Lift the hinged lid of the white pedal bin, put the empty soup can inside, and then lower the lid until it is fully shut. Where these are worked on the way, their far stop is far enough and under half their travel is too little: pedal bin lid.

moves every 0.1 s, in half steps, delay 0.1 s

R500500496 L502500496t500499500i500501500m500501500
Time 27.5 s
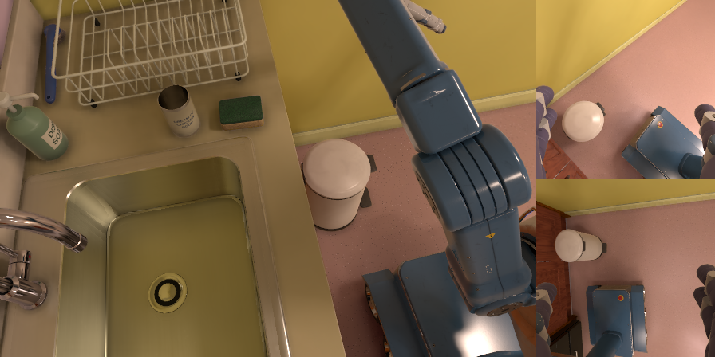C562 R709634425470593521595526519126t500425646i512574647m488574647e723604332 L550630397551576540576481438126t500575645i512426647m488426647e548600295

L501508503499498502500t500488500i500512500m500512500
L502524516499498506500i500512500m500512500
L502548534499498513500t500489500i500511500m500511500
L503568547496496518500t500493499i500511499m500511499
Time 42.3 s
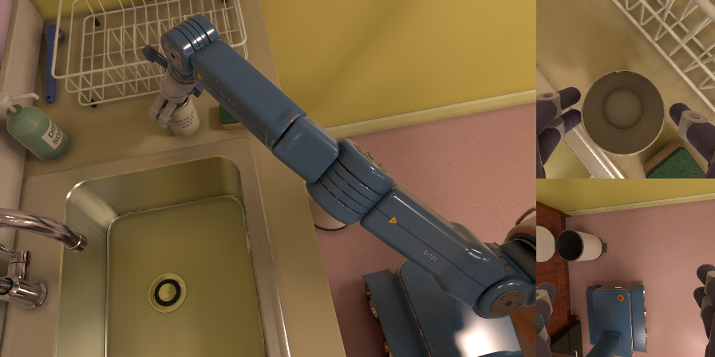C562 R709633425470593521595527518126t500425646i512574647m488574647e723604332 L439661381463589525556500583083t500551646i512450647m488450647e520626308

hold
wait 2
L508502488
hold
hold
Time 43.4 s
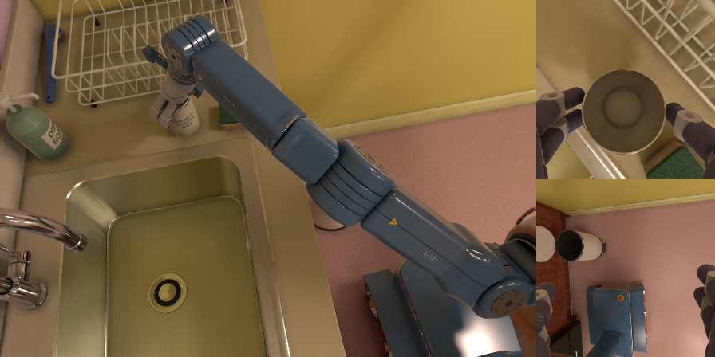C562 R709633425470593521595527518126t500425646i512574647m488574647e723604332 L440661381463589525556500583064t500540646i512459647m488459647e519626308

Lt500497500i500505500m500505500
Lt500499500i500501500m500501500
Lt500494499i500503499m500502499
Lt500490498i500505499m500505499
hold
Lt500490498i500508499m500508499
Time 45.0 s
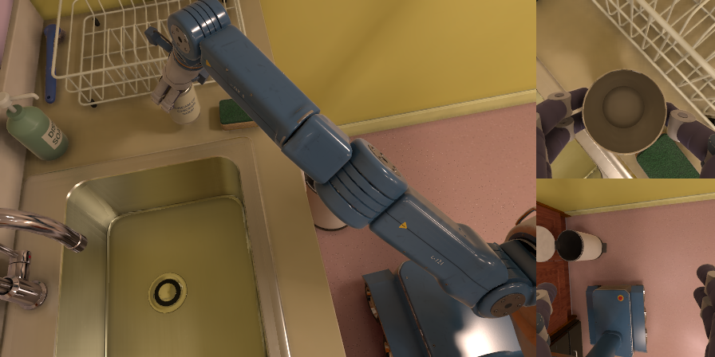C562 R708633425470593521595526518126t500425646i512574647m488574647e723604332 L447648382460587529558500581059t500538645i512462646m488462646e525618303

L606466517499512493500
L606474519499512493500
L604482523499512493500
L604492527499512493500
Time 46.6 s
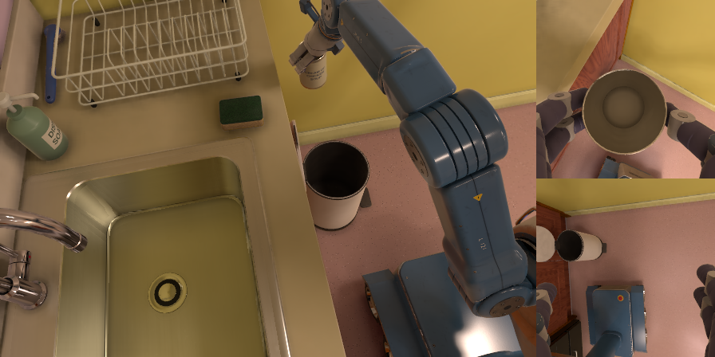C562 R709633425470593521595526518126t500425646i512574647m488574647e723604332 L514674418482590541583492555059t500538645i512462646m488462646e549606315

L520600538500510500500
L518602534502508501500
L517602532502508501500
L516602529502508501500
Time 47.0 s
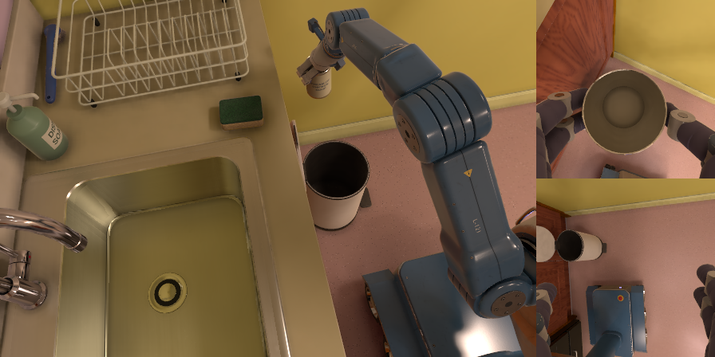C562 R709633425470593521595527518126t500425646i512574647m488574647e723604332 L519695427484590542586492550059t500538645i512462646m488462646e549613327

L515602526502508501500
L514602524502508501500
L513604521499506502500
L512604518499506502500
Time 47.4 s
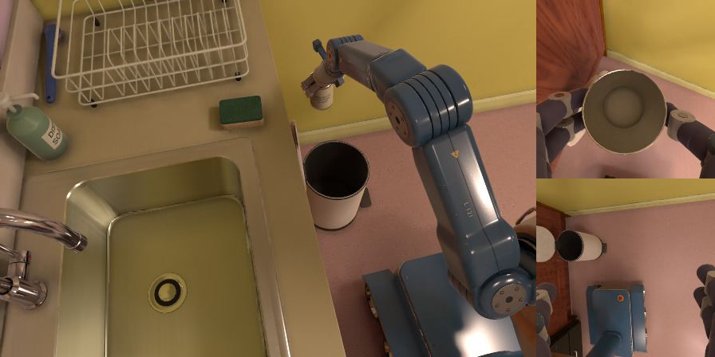C562 R709633425470593521595527518126t500425646i512574647m488574647e723604332 L522718433486589542589493545059t500538645i512462646m488462646e550623339

L512604516501506503500
L513604515501506503500
L515604511499506502500
L516606509497506501500
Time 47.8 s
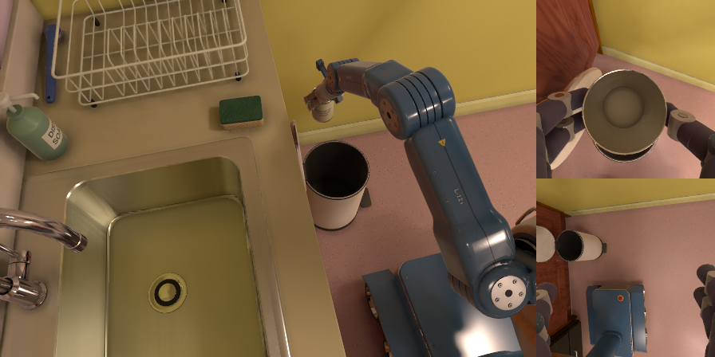C562 R709633425470593521595527518126t500425646i512574647m488574647e723604332 L525741438487590542591494541059t500538645i512462646m488462646e551638350

L515606505497506503500
L515604500497506503500
L516606498495504502500
L518602495494504499500
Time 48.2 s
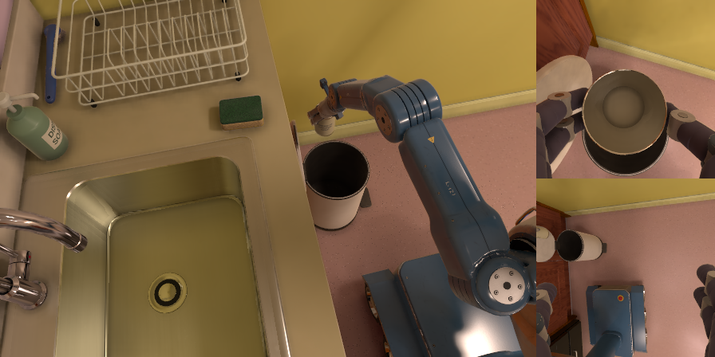C562 R709633425470593521595527518126t500425646i512574647m488574647e723604332 L528764439487591540593497537059t500538645i512462646m488462646e553655357

L520606489494506499500
L519600487493506501500
L521600483491506500500
L522594479492506499500
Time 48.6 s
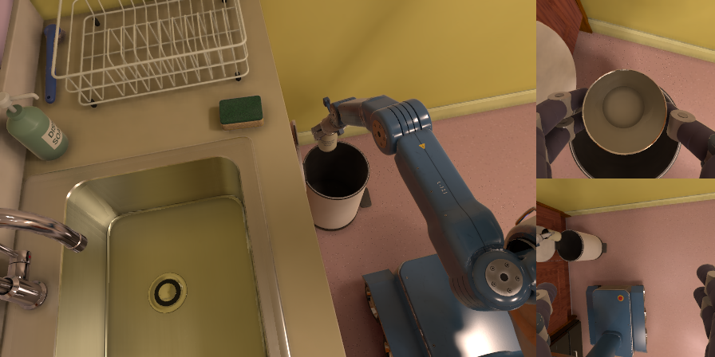C562 R709633425470593521595527518126t500425646i512574647m488574647e723604332 L532787438489593534594499534059t500538645i512462646m488462646e556676360

L521584477492504499500
L517562477
L513536480498502499500
L507510485
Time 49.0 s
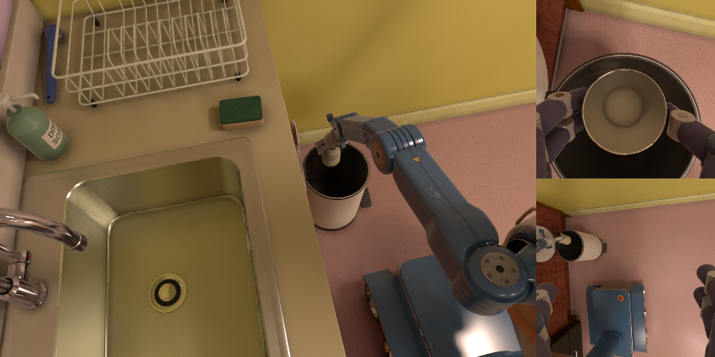C562 R709633425470593521595527518126t500425646i512574647m488574647e723604332 L535804435490595529595500531059t500538645i512462646m488462646e558691359

hold
L501492492500500500500
hold
hold
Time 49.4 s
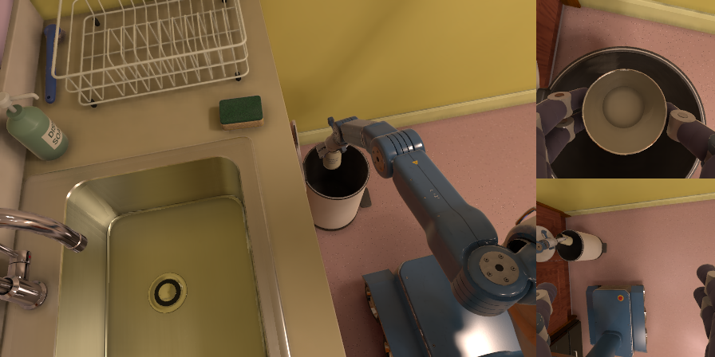C562 R709633425470593521595527518126t500425646i512574647m488574647e723604332 L536805435491595529595500530059t500538645i512462646m488462646e558693359

hold
R501504494 L503496488
R501512494e481520542 L503504488e505558489
R502520495e479532543 L503514488e505566489
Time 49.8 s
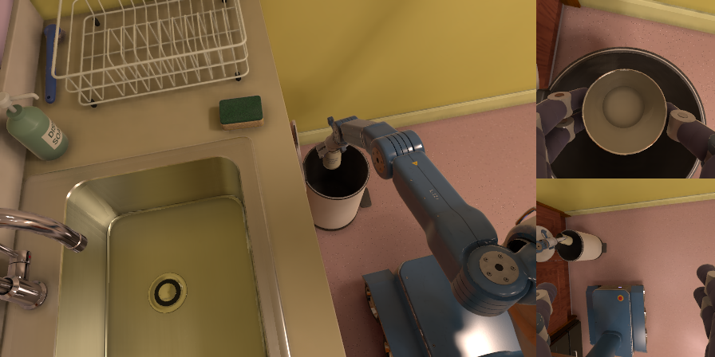C562 R709635425470593521595527518126t500425646i512574647m488574647e724605332 L536807435491595529595500530059t500538645i512462646m488462646e558694359

R502528496e479540543 L502522490e505574489
R500536496e479544541 L502528490e505582489
R501544494e482550540 L502536490e506592487
R502550495e483552538 L502544490e506602483
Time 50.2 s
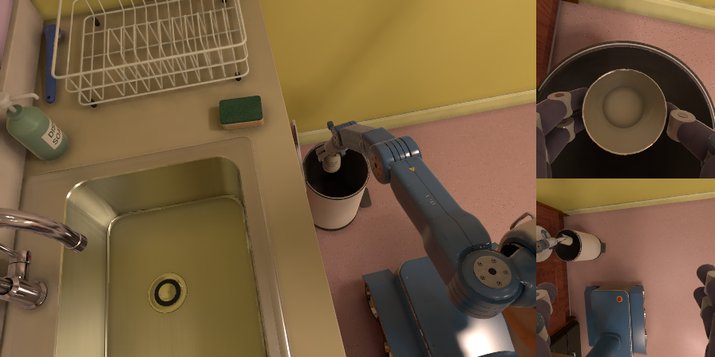C562 R709642425470593521595526518126t500425646i512574647m488574647e723613332 L536814435491595529595500530059t500538645i512462646m488462646e558701359

R502554496e485552537 L502548490e506610481
R500550496e485550537 L502542490e506602481
R501544494e484550536 L503538488e505592485
R501538494e481550537 L503532488e506584487
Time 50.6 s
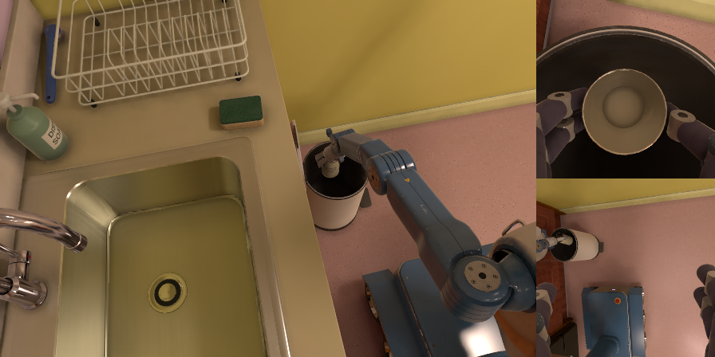C562 R709653425470593520595527518126t500425646i512574647m488574647e724622332 L535825435491595529595500530059t500538645i512462646m488462646e559714358

R501538494e481550537 L503534488e506586487
R501540494e482548536 L503534488e506586487
R502540495e484548536 L503534488e506584487
R502538495e481548537 L503530488e505580489
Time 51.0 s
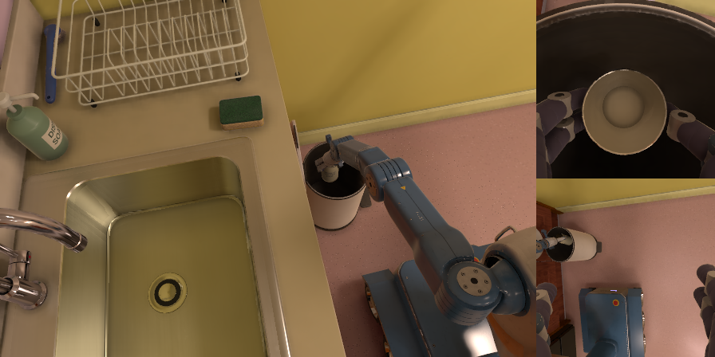C562 R709662425470593520595527518126t500425646i512574647m488574647e724631332 L535834435491595529595500530059t500538645i512462646m488462646e559723358

R500540496e482548536 L503534488e506584487
R500542496e482548536 L502534490e504584486
R500540496e481548537 L502532490e505580489
R502542496e484550536 L503532488e505582489
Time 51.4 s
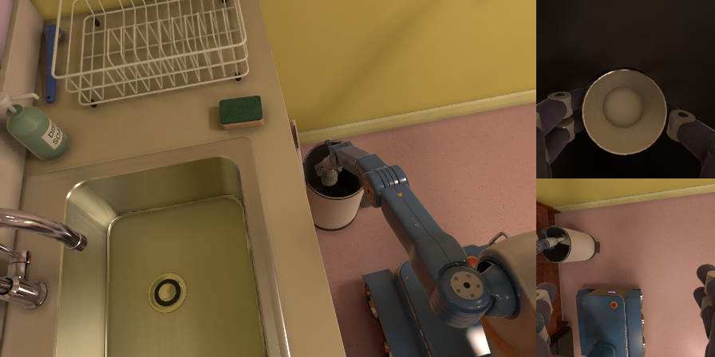C562 R709671425470593521595527518126t500425646i512574647m488574647e724640332 L536843435491595529595500530059t500538645i512462646m488462646e559732358

R502542496e484548536 L503534488e506582487
R502542496e484548536 L503534488e506582487
R500544496e484548536 L504534491e504584486
R500542496e482550536 L504532491e505580489
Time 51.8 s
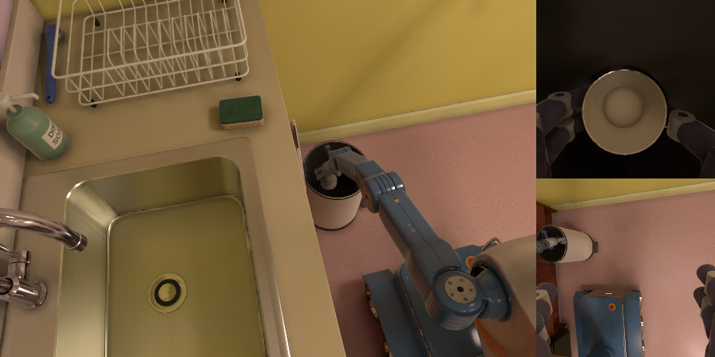C562 R709680425470593521595527518126t500425646i512574647m488574647e724649332 L536852435491595529595500530059t500538645i512462646m488462646e559741358

R502544496e484550535 L503538488e504586486
R502542496e484548535 L502534490e503580488
R500540496e484548535 L502532490e503578488
R500542496e483550534 L502534490e503580488
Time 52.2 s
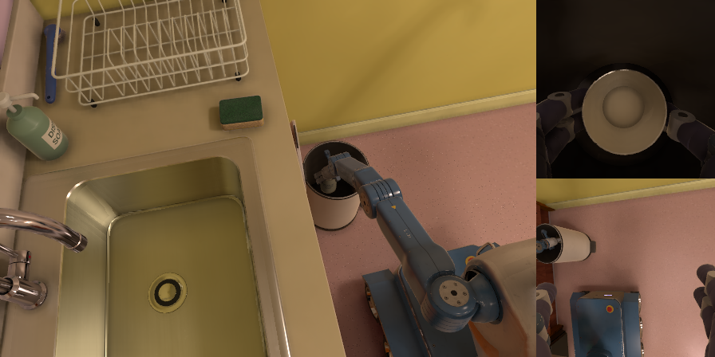C562 R709689425470593521595527518126t500425646i512574647m488574647e724658332 L536861435491595529595500530059t500538645i512462646m488462646e559751358

R499542497e484550535 L502536490e503582488
R501544498e485550533 L502536490e504584486
R502542496e485548533 L502534490e503578488
R502540496e485548533 L503534488e503576488
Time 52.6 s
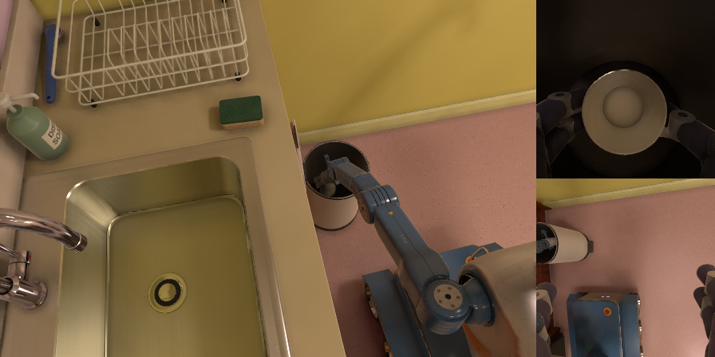C562 R709698425470593521595527518126t500425646i512574647m488574647e724667333 L536870435491595529595500530059t500538645i512462646m488462646e559760357

R500540496e485548533 L503534488e503576488
R500538496e483548532 L502530490e504570491
R500530496e480548535 L501522492e502556496
R500520496e482538536 L501514492e502550495
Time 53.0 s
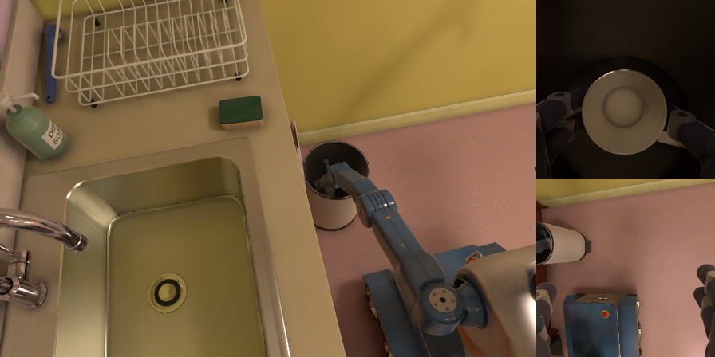C562 R709706425470593521595527518126t500425646i512574647m488574647e723676333 L536878435491595529595500530059t500538645i512462646m488462646e559767358

R500510496e485522533 L503504493e504544491
hold
R502502496
hold
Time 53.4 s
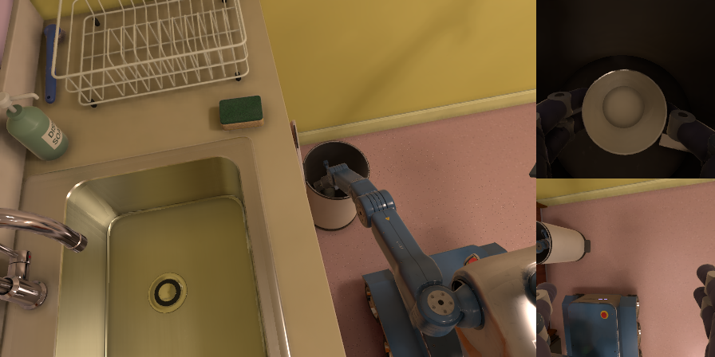C562 R709707425470593521595527518126t500425646i512574647m488574647e722678333 L536879435491595529595500530059t500538645i512462646m488462646e559768358

hold
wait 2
L502496490
R500502496 L502498490
R500506496 L501500492
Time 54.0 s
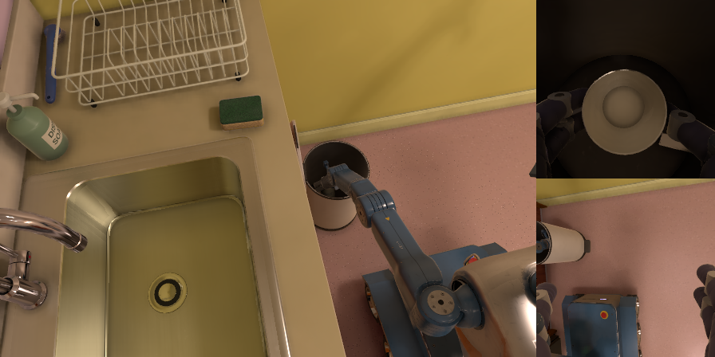C562 R709707425470593521595527518126t500425646i512574647m488574647e723678333 L536880435491595529595500530059t500538645i512462646m488462646e559768358

R502508496e486516531 L501500492e502544490
R502508496e485518533 L501502492e503542493
R500508496e483518532 L501502492e504542491
R499506497e486516531 L501502492e504544491
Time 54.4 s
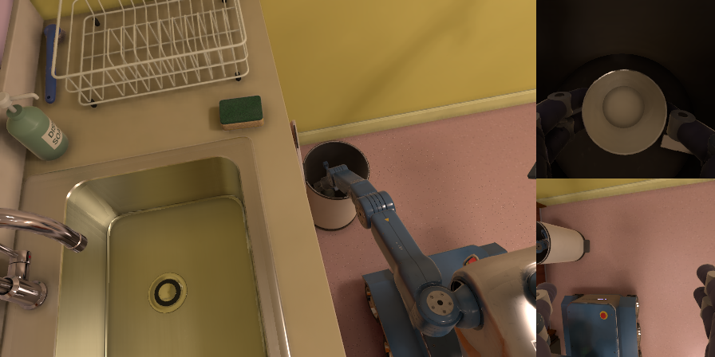C562 R709709425470593521595527518126t500425646i512574647m488574647e723680333 L536881435491595529595500530059t500538645i512462646m488462646e558770358

R502508496e486516531 L501502492e504544491
R502510496e487516529 L503502493e504544491
R499498497e487504529 L502492490e504532491
hold
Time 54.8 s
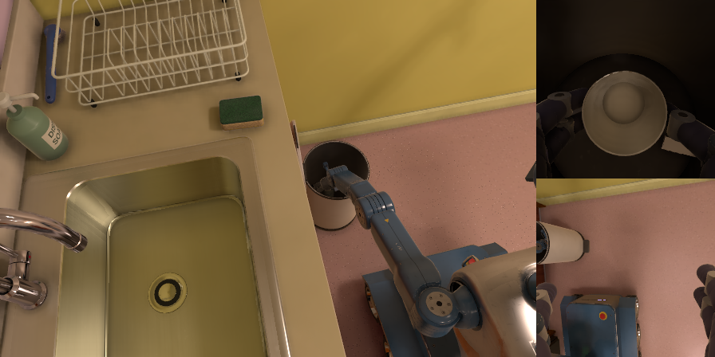C562 R709710425470593521595527518126t500425646i512574647m488574647e722681333 L536882435491595529595500530059t500538645i512462646m488462646e558771358

hold
hold
L502494495
Lt500494500i500504500m500504500
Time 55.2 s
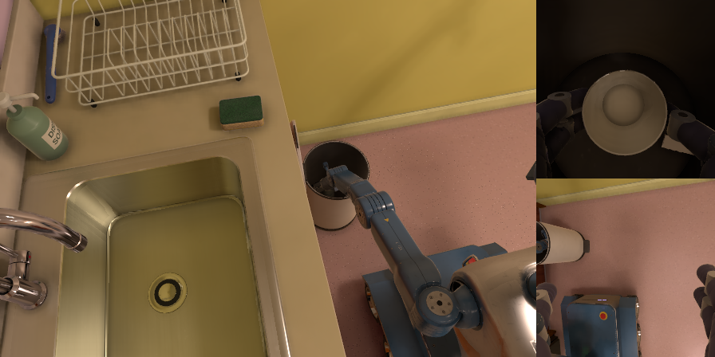C562 R709710425470593521595527518126t500425646i512574647m488574647e722681333 L536882435491595529595500530059t500538645i512462646m488462646e558771358

Lt500499500i500501500m500501500
Lt500502500i500498500m500498500
Lt500504500i500496500m500496500
Lt500508500i500492500m500492500
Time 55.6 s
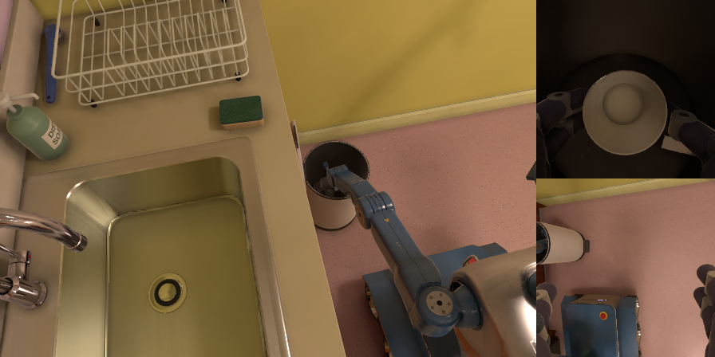C562 R709710425470593521595527518126t500425646i512574647m488574647e722681334 L536882435491595529595500530063t500541646i512460646m488460646e558771358

Lt500509500i500491500m500491500
Li500494500m500494500
Lt500503500
hold
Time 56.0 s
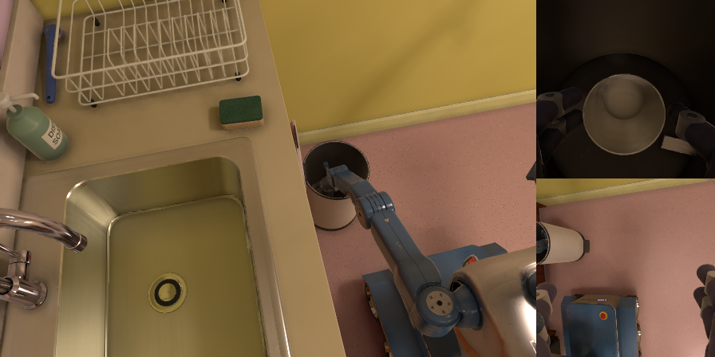C562 R709710425470593521595527518126t500425646i512574647m488574647e722681334 L536882435491595529595500530080t500549646i512452647m488453647e558771358

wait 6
L501492494
hold
hold
hold
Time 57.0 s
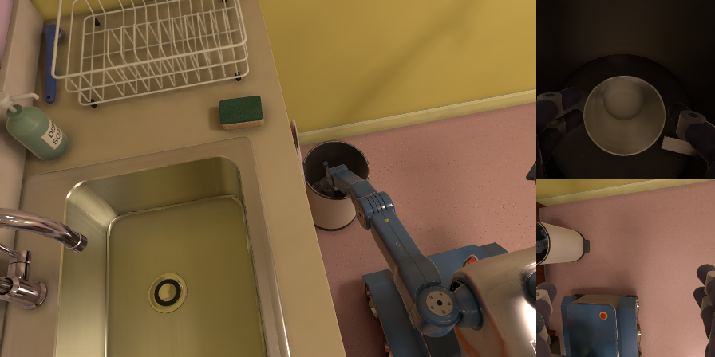C562 R709710425470593521595527518126t500425646i512574647m488574647e722681334 L535882435491595529595500530080t500549646i512452647m488453647e558771358

R500498496
R500492496 L501488492
R500484496e487492529 L501480492e504520491
R502478496e489480530 L501470492e505512489
R502470496e490472528 L504462491e505506489
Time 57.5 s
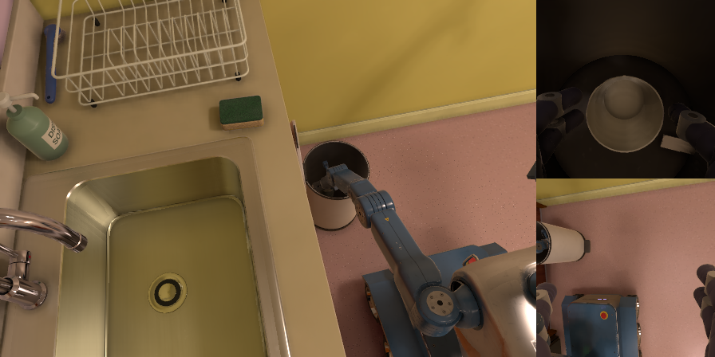C562 R709707425470593521595527518126t500425646i512574647m488574647e722678333 L535879435491595529595500530080t500549646i512452647m488453647e558768358

R500464496e489468530 L504458491e505500489
R500454496e485464533 L503448493e504488491
R500446496e482462536 L501440492e502478495
R502446496e482464536 L501440492e502478495
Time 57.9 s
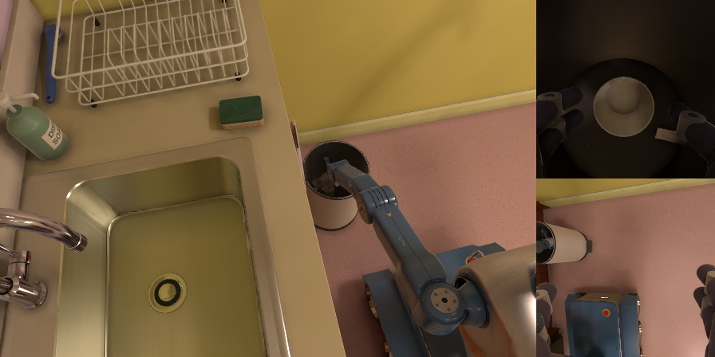C562 R709697425470593521595527518126t500425646i512574647m488574647e722669334 L536869435491595529595500530080t500549646i512452647m488453647e558757359

R502452496e483466534 L502448490e503486493
R499456497e484466535 L501450492e503492493
R500460496e486464531 L501454492e504500491
R500460496e488466532 L501456492e505502489
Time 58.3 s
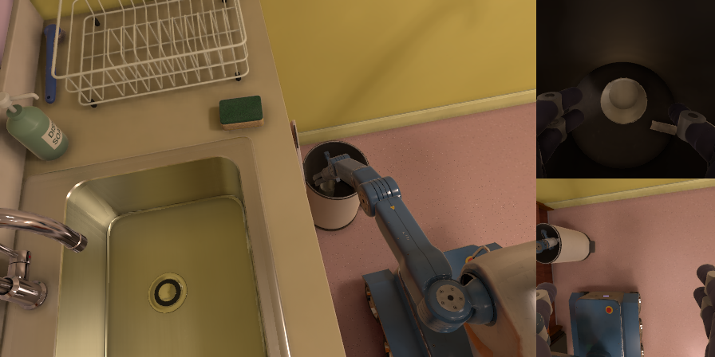C562 R709688425470593521595527518126t500425646i512574647m488574647e722660334 L535860435491595529595500530080t500549646i512452647m488453647e558747359

R502456496e485464533 L503452493e504496491
R500454496e484464535 L503448493e504492491
R500456496e485464533 L501452492e504498491
R500456496e484464535 L501452492e504498491
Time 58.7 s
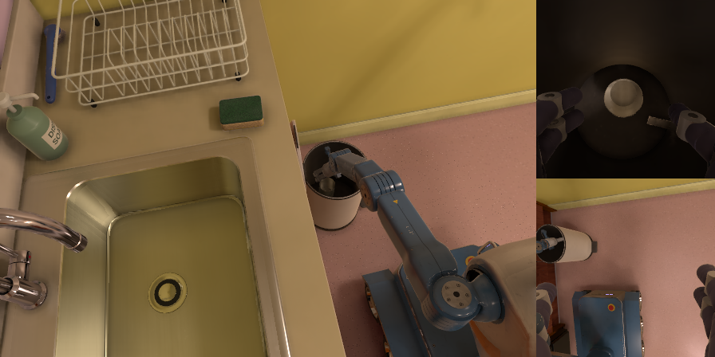C562 R709679425470593521595527518126t500425646i512574647m488574647e722651334 L536850435491595529595500530080t500549646i512452647m488453647e558738359

R502458496e484466535 L501452492e504500491
R502460496e486466535 L501452492e504500491
R502458496e484464535 L501452492e504498491
R500458496e484464535 L501452492e504500491
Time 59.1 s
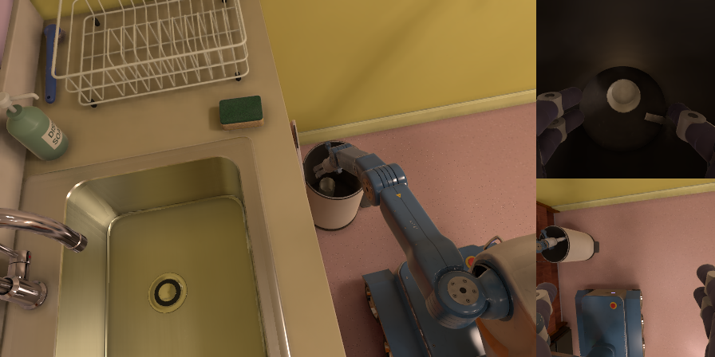C562 R709670425470593521595527518126t500425646i512574647m488574647e722642333 L535841435491595529595500530080t500549646i512452647m488453647e558728359

R500456496e484466536 L501452492e504498491
R500456496e484466536 L501452492e504500491
R501458494e484466536 L503452493e504500491
R501458494e484466536 L504454491e504500491
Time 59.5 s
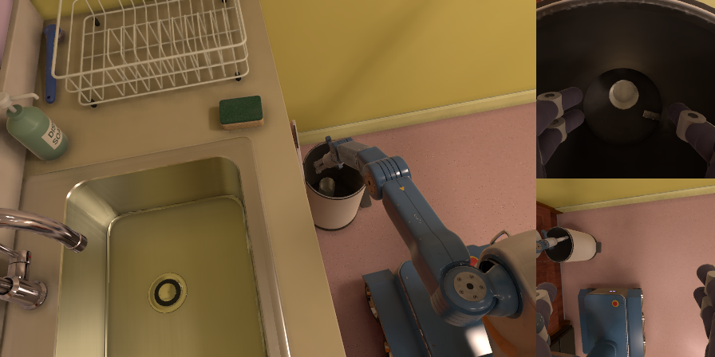C562 R709660425470593521595527518126t500425646i512574647m488574647e722633333 L535832435491595529595500530080t500549646i512452647m488453647e558719359

R502462496e484468536 L502456490e505504489
R502460496e483468538 L501454492e505504489
R500458496e483466538 L501452492e504502491
R500460496e483466538 L502454490e505504489
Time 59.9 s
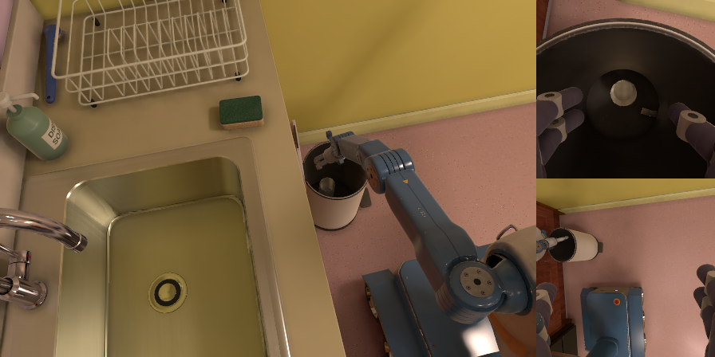C562 R709652425470593521595527518126t500425646i512574647m488574647e722624333 L536824435491595529595500530080t500549646i512452647m488453647e558711359

R500458496e483464538 L502452490e505502489
R501456494e482466540 L502450490e504500491
R501458494e482468540 L501452492e504502491
R500458496e482468540 L501452492e505504489
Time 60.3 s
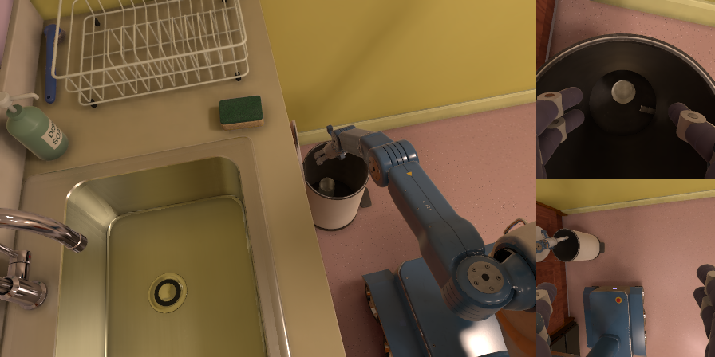C562 R709643425470593521595527518126t500425646i512574647m488574647e722615333 L536815435491595529595500530080t500549646i512452647m488453647e558701359

R502460496e482468540 L501454492e505506489
R502462496e484468541 L501456492e505508489
R501468494e485468537 L502462490e506518487
R501476494e486472535 L502470490e507528484
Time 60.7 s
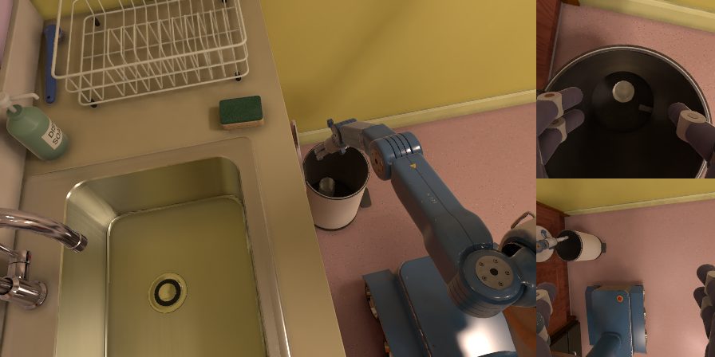C562 R709635425470593521595527518126t500425646i512574647m488574647e723607333 L535807435491595529595500530080t500549646i512452647m488453647e558694359

R501486494e485486539 L504478491e507536485
R502492496e481498542 Le506540487
hold
hold
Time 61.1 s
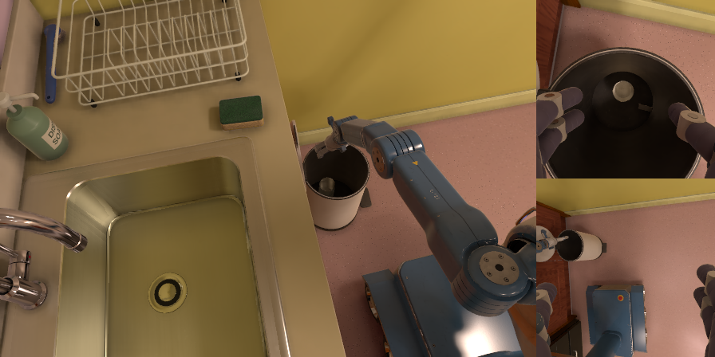C562 R709633425470593521595527518126t500425646i512574647m488574647e723604332 L536805435491595529595500530080t500549646i512452647m488453647e558692359

hold
L497476497504498502500t500494500i500505500m500505500
L492458503506496505500t500487500i500512500m500512500
L486432511512494508500i500512500m500512500
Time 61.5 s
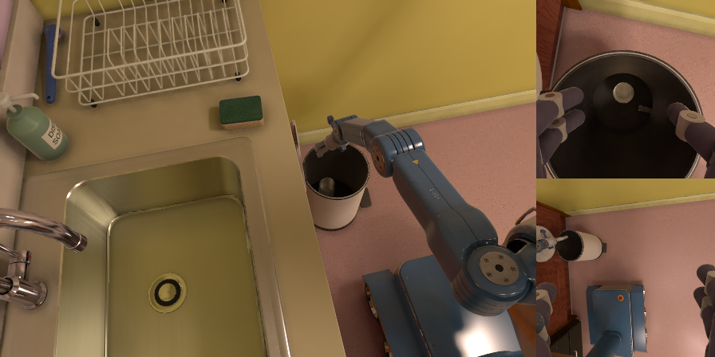C562 R709633425470593521595527518126t500425646i512574647m488574647e723604332 L534802436489594531595500532070t500544646i512457647m488457647e558688360

L484416517514494508500t500489500i500512500m500512500
L480400515512492508500t500498500i500502500m500502500
L479398508510490507500t500494499i500505499m500505499
L478394499506490505500t500498500i500501500m500501500
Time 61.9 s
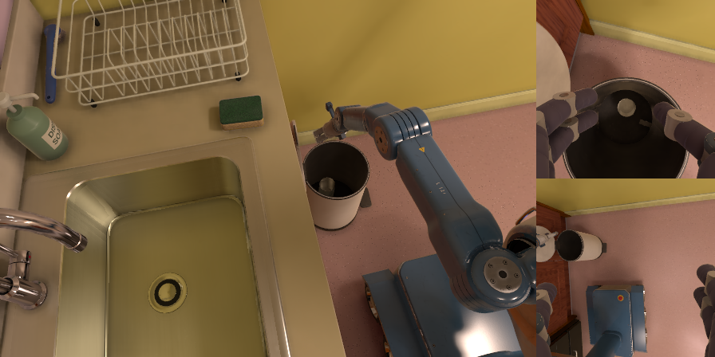C562 R709633425470593521595527518126t500425646i512574647m488574647e723604332 L530783441483591539593502537052t500535646i512466646m488466646e557670361

L479396488502490505500t500495499i500504500m500504500
L477394479500490504500t500499500i500501500m500501500
L475398469499488506500t500495500i500504500m500504500
L469404462498486505500t500501500i500501500m500501500
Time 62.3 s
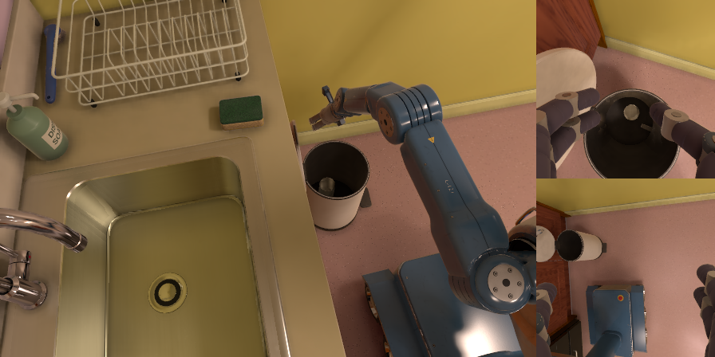C562 R709633425470593521595527518126t500425646i512574647m488574647e723604332 L526762438478589539590504543045t500531645i512469646m488469646e555651357

L461410456498486505500
L448424446496486505500m500499500
L437438441495486506500
L431456443497486507500
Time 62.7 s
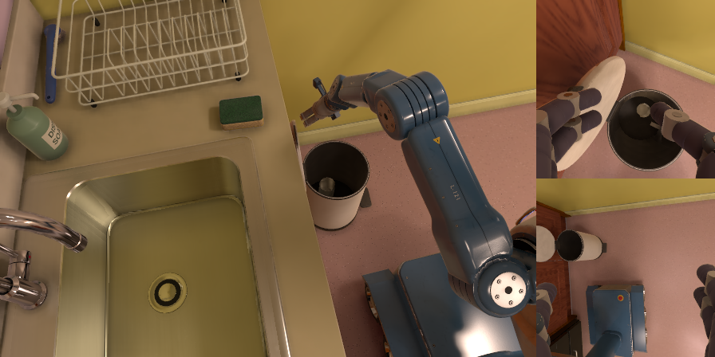C562 R709633425470593521595527518126t500425646i512574647m488574647e723604332 L515746428471589535585507552046t500532645i512470646m488469646e549636348

L432470447498488505500
L446482458498490504500
L466490469
L484496482
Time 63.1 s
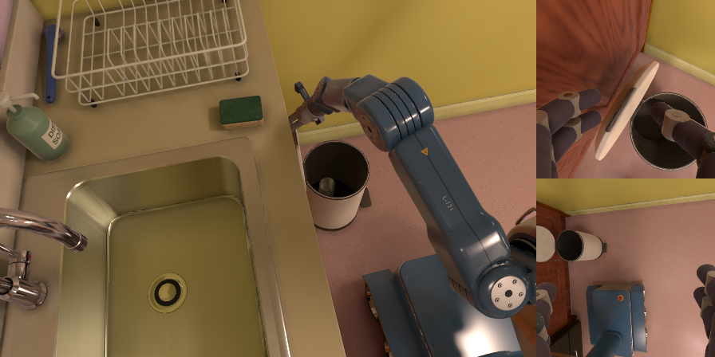C562 R709633425470593521595527518126t500425646i512574647m488574647e723604332 L503741421467589532582510557046t500532645i512469646m488469646e541633342

hold
hold
L501498492
L501500492
L499518493502496501500
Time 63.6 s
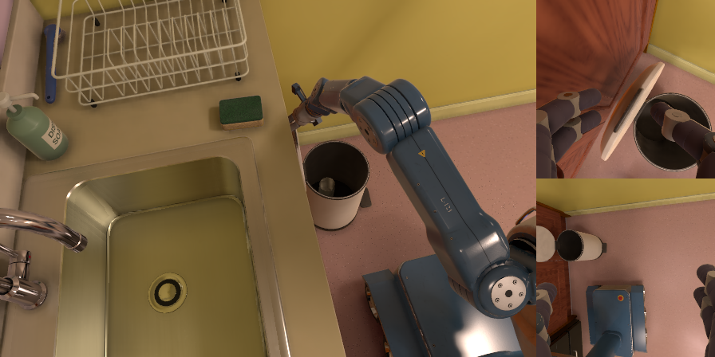C562 R709633425470593521595527518126t500425646i512574647m488574647e723604332 L503741421467589532582510557046t500532645i512469646m488469646e541633341

L498538495504494500500
R500500496 L498548495507494499500
L500548496
L503540493
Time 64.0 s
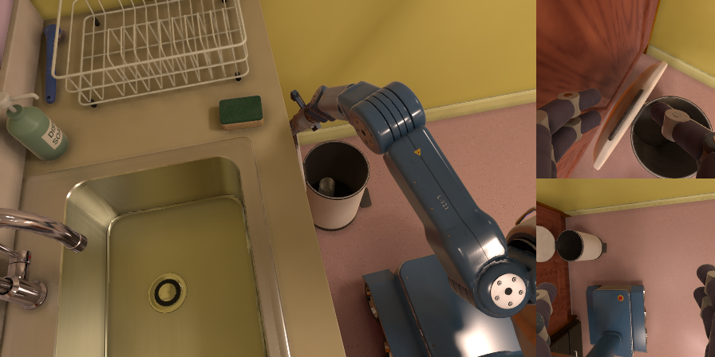C562 R709633425470593521595527518126t500425646i512574647m488574647e723604332 L502751421467588533580507560046t500532645i512469646m488469646e540639345

L509530491501500503500
L513516491500504504500
L515506491499508506500
L521500492498510505500
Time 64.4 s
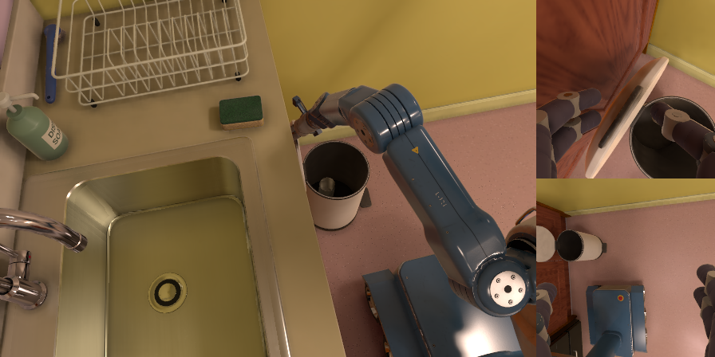C562 R709633425470593521595527518126t500425646i512574647m488574647e723604332 L504755422466587534581509558046t500532645i512469646m488469646e541642347

L527500493498512505500
L537500495496514505500
L546502496496518505500
L550506496496520505500
